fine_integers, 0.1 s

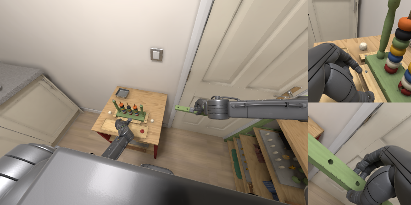R 458 -154 1097, 0 0 -100, 100 -2 0, 23, tips 13 21 104, 21 57 105, 6 57 105, -8 36 47, -18 35 43. L 411 309 874, 68 1 -73, 1 -100 0, 23, tips 12 -15 104, 12 -64 106, 5 -37 62, -9 -34 54, -18 -33 49. Base. Head 12 54. Camera 124 15 1580, 57 12 -81, 21 -98 0
45819,-15356,109665,-22383,-22044,-31,2326,1260,2142,10398,2052,5717,10485,556,5740,10514,-822,3635,4685,-1822,3498,4255,41128,30924,87423,-29159,-70,-11540,2255,1211,-1515,10439,1242,-6399,10557,530,-3660,6193,-859,-3420,5411,-1828,-3323,4903,0,0,0,2098,9437

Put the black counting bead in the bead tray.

45851,-15372,109674,-22382,-22040,-35,841,1424,3646,9995,1961,5039,10300,543,5040,10274,-829,3650,4659,-1793,3501,4256,44245,29718,92367,-29143,-43,-11571,2281,1230,-1574,10444,1233,-6403,10557,528,-3607,6242,-860,-3425,5494,-1739,-3323,4961,-3,21,1,2094,9435
